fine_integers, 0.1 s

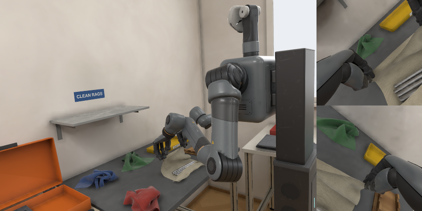R 480 -55 85, 0 -1 -100, 100 -3 0, 0, tips 15 42 124, 24 49 125, 6 47 124, -13 48 121. L 427 170 103, -1 0 -100, -100 4 1, 0, tips 15 -48 120, 24 -52 123, 6 -54 124, -13 -49 121. Base. Camera -297 927 502, 69 -71 -13, -72 -69 -8
48003,-5514,8528,22457,21884,-155,0,1471,4213,12391,2366,4926,12456,560,4722,12430,-1265,4792,12057,42655,17040,10269,21742,-22517,-66,0,1465,-4831,11982,2391,-5155,12341,560,-5446,12434,-1276,-4921,12113,0,0,0

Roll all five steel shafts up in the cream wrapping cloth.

49451,-5500,6963,22466,21869,-120,0,2098,7495,10761,2182,2919,11517,560,3811,11914,-1265,4814,12095,45416,17430,8705,21830,-22433,-63,0,2077,-6729,10984,2299,-3792,11701,560,-4567,12012,-1284,-4912,12114,1,0,-2
